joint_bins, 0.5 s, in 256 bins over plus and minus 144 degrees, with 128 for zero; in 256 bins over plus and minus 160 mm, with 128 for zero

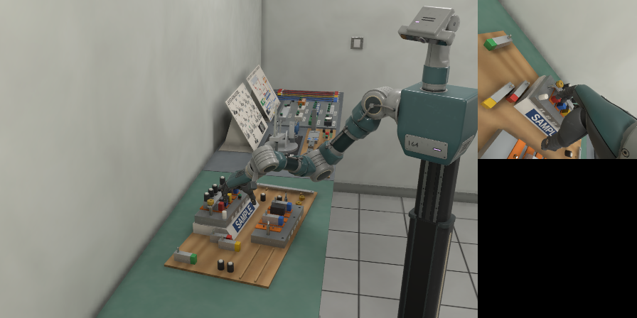R joints 4 37 11 106 -6 -109 43, 396 -500 152, -31 -15 -94, 41 -91 1, 87, tips 15 -4 125, 24 98 126, 6 98 126, -10 40 66, -21 39 60. Torso joints 842. Base. Camera 1581 572 959, -69 -62 -38, -67 74 -1

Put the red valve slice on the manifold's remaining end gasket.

142 127 117 110 124 131 126 231 128 128 128 128 128 128 128 128 128 128 128 128 128 128 128 128 128 128 128
